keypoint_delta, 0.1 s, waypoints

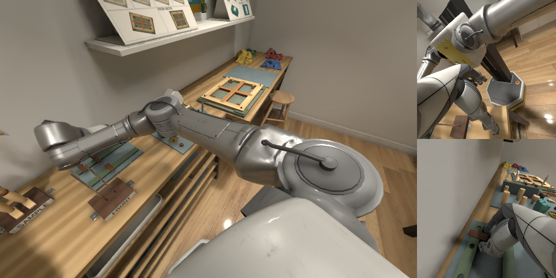R -479 476 449, -35 90 26, 60 0 80, 14, tips 15 29 134, 17 73 136, 6 47 80, -11 44 71. L -438 283 -106, 0 100 0, -99 0 12, 104, tips 9 10 133, 25 -112 135, 6 -113 135, -11 -113 131. Base. Head -38 46. Camera 501, 0 72 70, 100 0 0

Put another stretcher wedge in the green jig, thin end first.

R500501501505500503496500493t501504500i500494500m500500500r500500499 L499500500501501499501501501 B500501500 E502500
